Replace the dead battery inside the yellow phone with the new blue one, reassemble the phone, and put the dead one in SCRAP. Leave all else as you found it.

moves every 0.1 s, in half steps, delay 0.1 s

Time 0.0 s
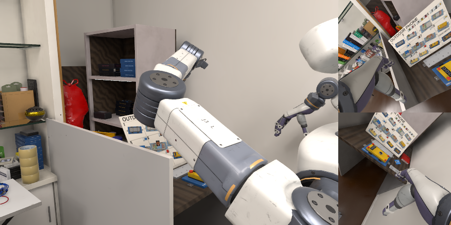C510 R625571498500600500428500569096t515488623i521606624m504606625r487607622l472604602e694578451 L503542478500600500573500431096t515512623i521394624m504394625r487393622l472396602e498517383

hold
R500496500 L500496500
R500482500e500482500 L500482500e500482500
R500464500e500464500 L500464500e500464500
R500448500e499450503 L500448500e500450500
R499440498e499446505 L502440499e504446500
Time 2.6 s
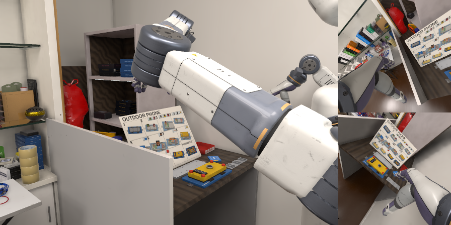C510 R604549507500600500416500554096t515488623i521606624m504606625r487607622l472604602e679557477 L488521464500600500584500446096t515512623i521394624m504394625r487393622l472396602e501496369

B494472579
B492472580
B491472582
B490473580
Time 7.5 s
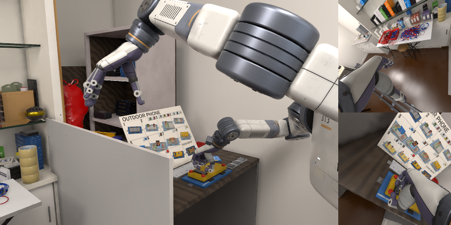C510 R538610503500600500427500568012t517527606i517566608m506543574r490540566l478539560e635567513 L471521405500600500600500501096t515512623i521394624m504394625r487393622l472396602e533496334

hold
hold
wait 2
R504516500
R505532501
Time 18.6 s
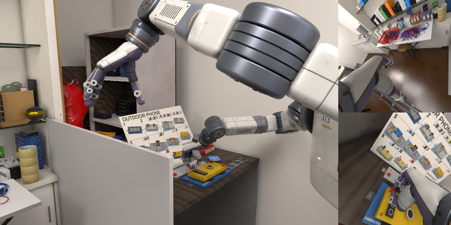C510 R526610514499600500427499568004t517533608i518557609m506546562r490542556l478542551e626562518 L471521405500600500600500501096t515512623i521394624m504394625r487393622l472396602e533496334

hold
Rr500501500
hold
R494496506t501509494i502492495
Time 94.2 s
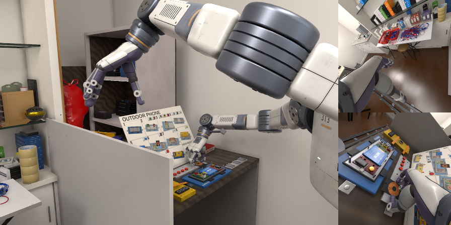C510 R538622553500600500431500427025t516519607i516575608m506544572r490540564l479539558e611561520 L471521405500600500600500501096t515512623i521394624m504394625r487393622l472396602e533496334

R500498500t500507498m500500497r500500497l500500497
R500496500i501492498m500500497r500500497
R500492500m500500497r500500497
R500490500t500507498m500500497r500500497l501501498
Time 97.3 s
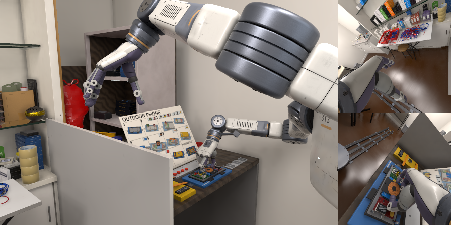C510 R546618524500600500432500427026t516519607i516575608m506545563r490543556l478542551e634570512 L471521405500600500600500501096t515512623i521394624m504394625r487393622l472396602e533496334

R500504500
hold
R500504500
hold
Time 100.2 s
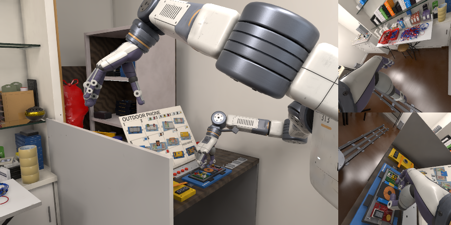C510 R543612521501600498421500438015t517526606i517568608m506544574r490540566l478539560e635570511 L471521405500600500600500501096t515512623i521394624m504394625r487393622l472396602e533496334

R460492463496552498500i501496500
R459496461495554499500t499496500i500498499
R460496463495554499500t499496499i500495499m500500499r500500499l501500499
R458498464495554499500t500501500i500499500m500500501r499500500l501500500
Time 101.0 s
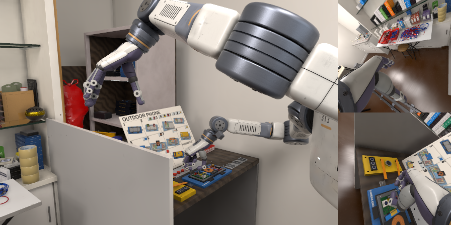C510 R528611507500600492400500503009t517530606i518563608m506544574r490540566l479539560e634571511 L471521405500600500600500501096t515512623i521394624m504394625r487393622l472396602e533496334

R460504463494554501500
R460506463496554500500i500501500m500500501
R460508463494554501500
R460510463495554503500
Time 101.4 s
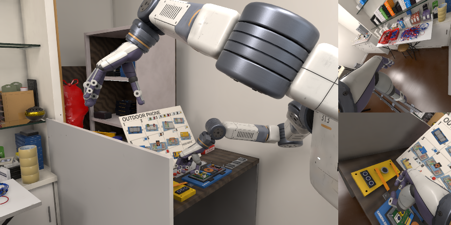C510 R520612499496599489407500537008t517530607i518563607m506543574r490540566l479539560e626575511 L471521405500600500600500501096t515512623i521394624m504394625r487393622l472396602e533496334

R461512465495554503500
R465516467497552502500
R473520474497540502500
R482520481498526501500e468526484
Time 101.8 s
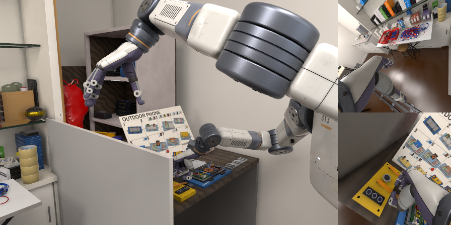C510 R513615493491599488424500565008t517530607i518563607m506543575r490540566l479539560e615582509 L471521405500600500600500501096t515512623i521394624m504394625r487393622l472396602e533496334

R490516490498512501500e484512493
hold
R500506500
R500502500500500500500
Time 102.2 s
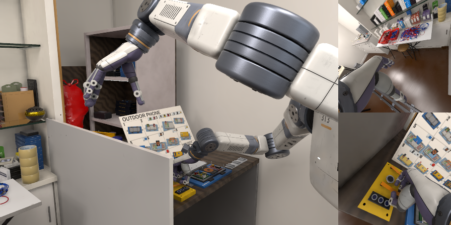C510 R512617492489599488427500569008t517530607i518563607m506543575r490540566l479539560e613584508 L471521405500600500600500501096t515512623i521394624m504394625r487393622l472396602e533496334

hold
R500500500
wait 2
R503504501500504500500
R504510502500506500500
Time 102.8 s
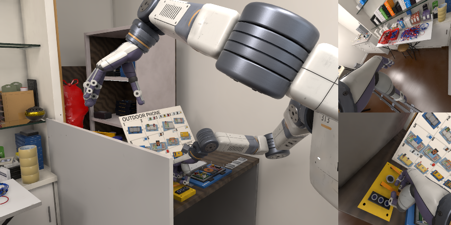C510 R512618492489599488428500569008t517530607i518563607m506543575r490540566l479539560e613584508 L471521405500600500600500501096t515512623i521394624m504394625r487393622l472396602e533496334

R505514501
R503514501
hold
R500504500
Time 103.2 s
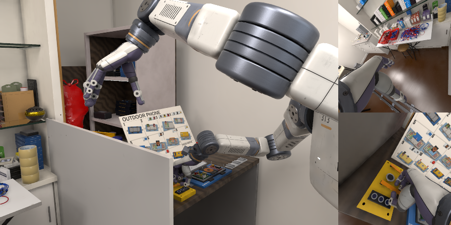C510 R512620492489599489429500571008t517530607i518563607m506543575r490540566l479539560e614585507 L471521405500600500600500501096t515512623i521394624m504394625r487393622l472396602e533496334

hold
hold
hold
Rt500505500i500496501
hold
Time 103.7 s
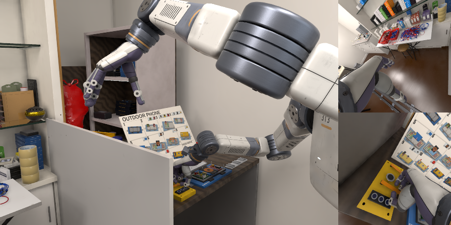C510 R512620492489599489429500571008t517531607i518563607m506543575r490540566l479539560e614585507 L471521405500600500600500501096t515512623i521394624m504394625r487393622l472396602e533496334

Ri500495500
Ri501494500
Ri501494500
Rt500499500i500499500
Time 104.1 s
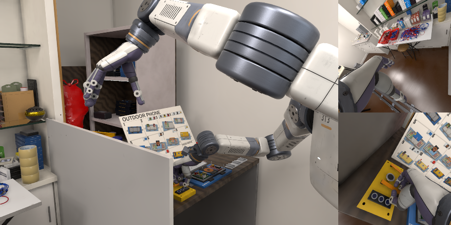C510 R513620492489599489429500571001t517535607i518558609m506543575r490540566l479539560e614585507 L471521405500600500600500501096t515512623i521394624m504394625r487393622l472396602e533496334

Rt500500498i500498498m500500498l500500499
Rm500500497r500500497l500500497
R500498500t501503498i501497498
R500492500m500500497r500500497
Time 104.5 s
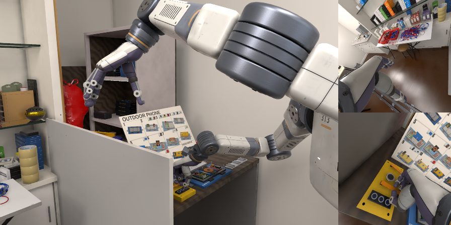C510 R512620492489599489429500571002t517534606i518557608m506544572r490540564l479539558e614585507 L471521405500600500600500501096t515512623i521394624m504394625r487393622l472396602e533496334

R501484502m500500497r500500497l500501498
R505470504t500503499i500497499m500500497r500501498
R514460513502500499500m500500497r500501498l500501498
R527456523
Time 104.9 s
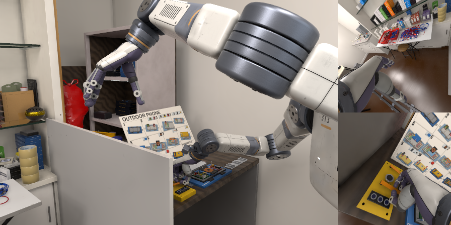C510 R513616493489599489429500571001t518534606i519557608m506544569r490541561l478540555e614583508 L471521405500600500600500501096t515512623i521394624m504394625r487393622l472396602e533496334

R540460532503500498500
R550466538503498498500
R554474541504498495500
R555482542
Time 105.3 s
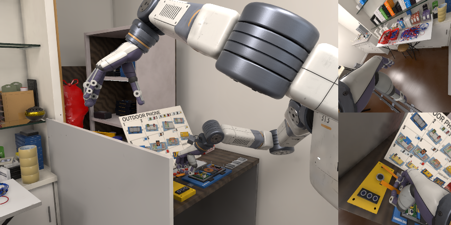C510 R521609499490599491429500570001t517534606i518557608m506544567r490541560l478540555e623579509 L471521405500600500600500501096t515512623i521394624m504394625r487393622l472396602e533496334

R555488542502500496500
R556494544502498496500
R556496544504498495500
R556500544504498495500e557498479
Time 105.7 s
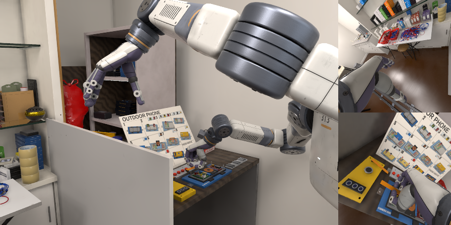C510 R531607507493599492428500570001t517534606i518557608m506544567r490541560l478540554e634580506 L471521405500600500600500501096t515512623i521394624m504394625r487393622l472396602e533496334

R556506544505500497500e558496476
R556510544505498497500
R555516542
R551524540502498496500
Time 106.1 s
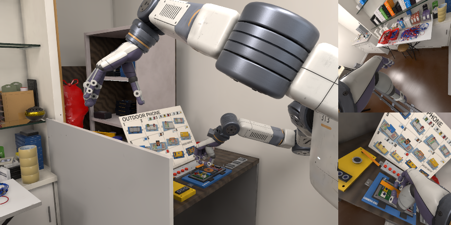C510 R542608515495600495427500569001t517534606i518557608m506544567r490541560l478540554e645579501 L471521405500600500600500501096t515512623i521394624m504394625r487393622l472396602e533496334

R541530531502500496500
R526530522
R514526513
R505518504
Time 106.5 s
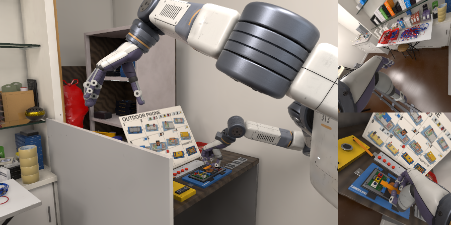C510 R549613521497600496427500569001t517534606i518557608m506544567r490541560l478540554e650580497 L471521405500600500600500501096t515512623i521394624m504394625r487393622l472396602e533496334

hold
hold
R500500500
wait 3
R500506500
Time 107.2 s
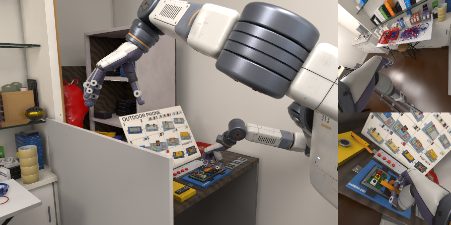C510 R550615521497600496427500569001t517534606i518557608m506544567r490541560l478540554e651580496 L471521405500600500600500501096t515512623i521394624m504394625r487393622l472396602e533496334

R500510500502500499500
R498512501
R497508499
hold
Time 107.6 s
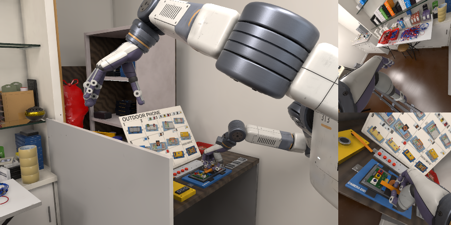C510 R549617521497600497427500569001t517534606i518557608m506544567r490541560l478540554e651581496 L471521405500600500600500501096t515512623i521394624m504394625r487393622l472396602e533496334

R500502500
hold
hold
hold
Rt500501499i500498499
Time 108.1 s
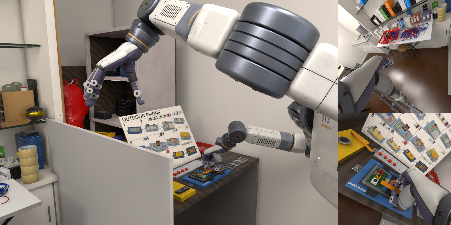C510 R549617521497600497427500569001t517534606i518557608m506544567r490541560l478540554e651581496 L471521405500600500600500501096t515512623i521394624m504394625r487393622l472396602e533496334

R500502500t501500500i500499500
Rt500498500i500502500
Rt500495501i500505500
Rt500496500
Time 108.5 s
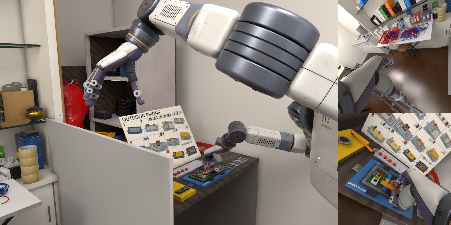C510 R549617521497600497427500569002t518533606i518557608m506544567r490541560l478540554e651581496 L471521405500600500600500501096t515512623i521394624m504394625r487393622l472396602e533496334

Rt500499500i499504500m500500502r500500502l500500501
hold
hold
hold
hold
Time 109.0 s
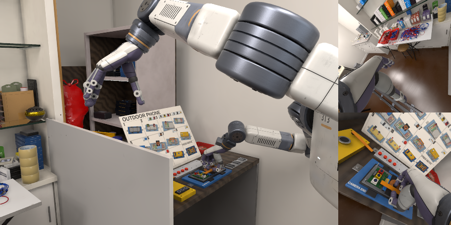C510 R549617521497600497427500569007t518531606i518563608m506544569r490541562l478540555e651581496 L471521405500600500600500501096t515512623i521394624m504394625r487393622l472396602e533496334

R500500500
hold
R500496500
R500492500
R500490500m500500501r500500501l500499501
Rm500500502r500500502l500500502
Rm500499503
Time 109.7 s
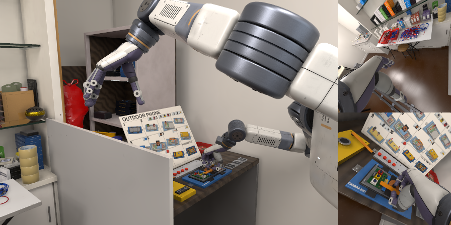C510 R549616521497600497427500569007t518531606i518563608m506543570r490541563l478540556e650580496 L471521405500600500600500501096t515512623i521394624m504394625r487393622l472396602e533496334

Rm500500502r500500502l500500502
Rm500500502r500500502
Rt500505500i501494500m500501502r500499502l501499502
R500502500503500498500
R500502500506500494500
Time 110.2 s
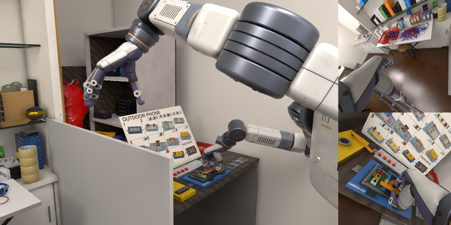C510 R549616521498600498427500569002t518535606i518559608m506543573r490540566l479539559e650580496 L471521405500600500600500501096t515512623i521394624m504394625r487393622l472396602e533496334

Ri501494499m500500501
R500500500t500501500i501494499
R500502500t500501500
R500504500t500502500i500497500
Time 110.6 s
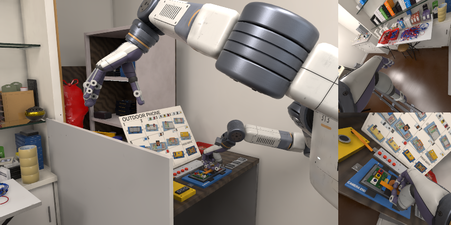C510 R550616521500600500427500569000t518537606i519552608m506543574r490540566l479539559e650580497 L471521405500600500600500501096t515512623i521394624m504394625r487393622l472396602e533496334

R500514500t500503500
R500524500t500504500
R502534499t500504500e504502495
R502544499
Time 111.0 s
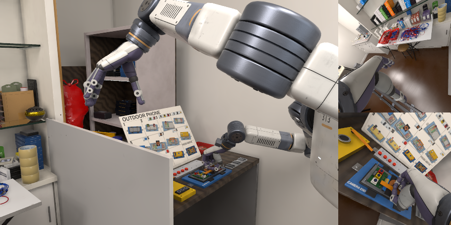C510 R549617521498600501427498569000t517539606i519551607m507543574r490540566l479539559e650580497 L472520404500600500600500501096t515512623i521394624m504394625r487393622l472396602e533496334

R501544502
R501544502
Rt501499502
Rt501503499i500497500m500500499r500500499l500500499
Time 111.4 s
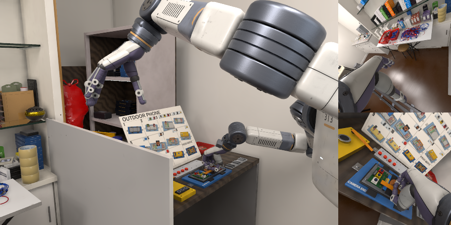C510 R549617521497600501427497569000t517539604i519552605m507544574r490540566l479539559e650580496 L472520404500600500600500501096t515512623i521394624m504394625r487393622l472396602e533496334

Rt502510496i501492497m500500497r500500497l500500497
Rt503515493i503488494
Ri502489496m500500497r500500497
R502522499t503513495m500500497r500500497l501501498
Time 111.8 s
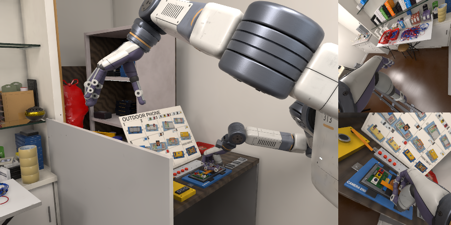C510 R549618521497600501427498568000t517539602i520550603m507544571r490540563l479539557e650580497 L472520404500600500600500501096t515512623i521394624m504394625r487393622l472396602e533496334

R503498501m500500497r500500497l501501498
R504486502t503513495m500500497r500500497l501501498
R504486502t503514494i502489494m500500497r500500497l500500498
Rt504515492i503487492m500500497l500500498
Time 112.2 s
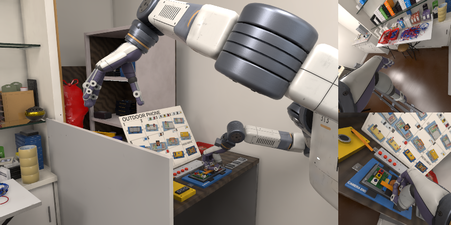C510 R549616522500600500427500569000t516540605i520550606m507544568r491540560l479540554e650580497 L471521405500600500600500501096t515512623i521394624m504394625r487393622l472396602e533496334

R501494497t504516491m500500497r500501497l500500498
Ri503486491m500500497l500501498
Rt504516490i503486490
Rt504517490m500501498r499501499l500501499
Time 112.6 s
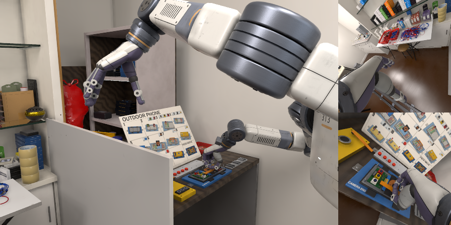C510 R550615521500600500427500569000t516541606i520550607m507544564r491541557l479541552e650580497 L471521405500600500600500501096t515512623i521394624m504394625r487393622l472396602e533496334

Rt504515491i503488491m500501498r499501498l500501498
Rt503510494i502492494m500500497
Rt502507495i501494495m500500499r500500499l500500499
R499498498t502499498i500503498m500501503r500499502l500499501
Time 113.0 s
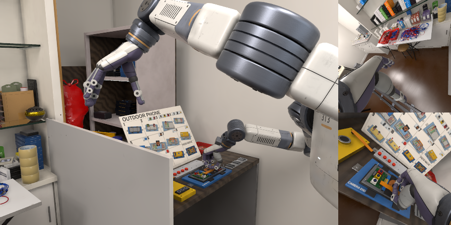C510 R550615521500600500427500569000t516541606i520550607m507544561r490541555l478542550e650580497 L471521405500600500600500501096t515512623i521394624m504394625r487393622l472396602e533496334

Rt501491501i499512501m499499510r500499507l501498505
Rt500488501i497514502m500499508r500499510l501498506
R500504500t500490501m500500506
R500508500t500496500m500500505r500500504
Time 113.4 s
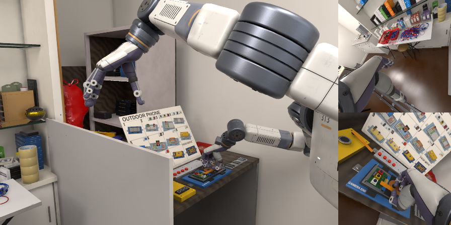C510 R549615521500600500427500569008t517531606i519563608m507544570r490540564l479540556e650580498 L471521405500600500600500501096t515512623i521394624m504394625r487393622l472396602e533496334

R500512500i499501500r500500502l500500502
R500512500i499499500
Rl500500502
Rl500500502
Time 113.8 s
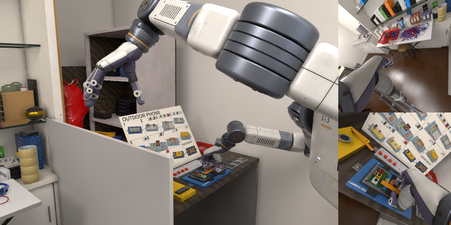C510 R549617521500600500427500569008t517530606i518564608m506543574r490540566l479540558e650580497 L471521405500600500600500501096t515512623i521394624m504394625r487393622l472396602e533496334

Rt500501501
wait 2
Rt500504501i500495500
Rt500504500
Ri501495500
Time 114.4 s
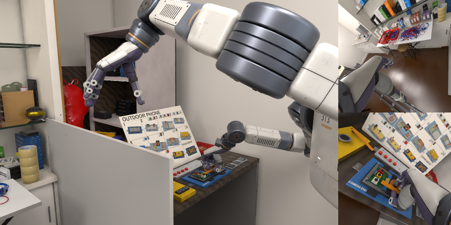C510 R550617521500600500427500569003t517534607i518560609m506543574r490540566l478540559e650580497 L471521405500600500600500501096t515512623i521394624m504394625r487393622l472396602e533496334

Rt500502500i501495500
R500502500t500497500i501495500
Ri500497499
Rt500500499i500497498m500500499r500500499
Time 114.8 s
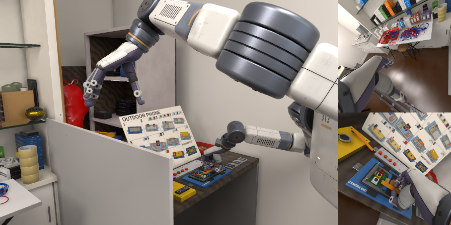C510 R549617521500600500427500569002t517533606i519557609m506543574r490540566l478540559e650580497 L471521405500600500600500501096t515512623i521394624m504394625r487393622l472396602e533496334

R502502499m500500497r500500497l501500498
hold
Rm500500497r500500497l501500497
Rm500500497r500500497
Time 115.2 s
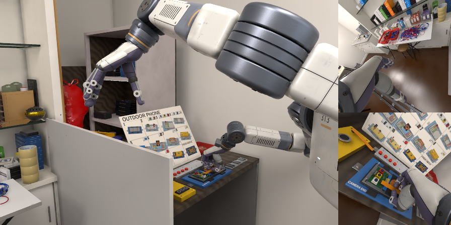C510 R549617521500600500427500569001t517534606i518557608m506543571r490540563l479540557e650580497 L471521405500600500600500501096t515512623i521394624m504394625r487393622l472396602e533496334

R502496499m500500497l500500498
R502492499m500500497r500501498l500501498
R502490499
R502488499i501497498r500501499
R500490500t501502500i501497499r500501499
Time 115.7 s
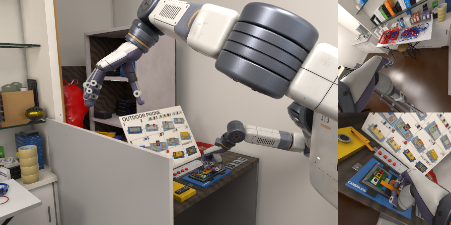C510 R550616521500600500427500569000t517534606i519555607m506543567r490540561l479541555e650580497 L471521405500600500600500501096t515512623i521394624m504394625r487393622l472396602e533496334

R498492501t500502499
R498496501t500505501i500496501m500500507r500499506l500498505
hold
hold
